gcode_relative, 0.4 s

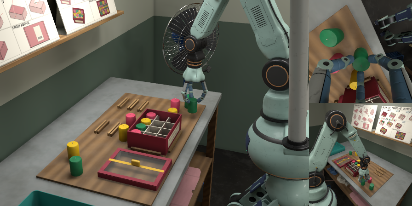R 325 -116 97, -1 0 -100, -50 87 0, 36, tips 0 -24 146, 23 14 146, -24 14 146. Base. Camera -13 1304 776, 31 -85 -44, -94 -34 0

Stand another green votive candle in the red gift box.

G91 G1 X25.0 Y46.2 Z53.3 A-0.2 B-0.2 C10.6 S21.3
M100 (thumb) 0.0 1.6 -0.8
M100 (index) -2.2 -0.9 -1.3
M100 (middle) 2.2 -1.0 -0.6
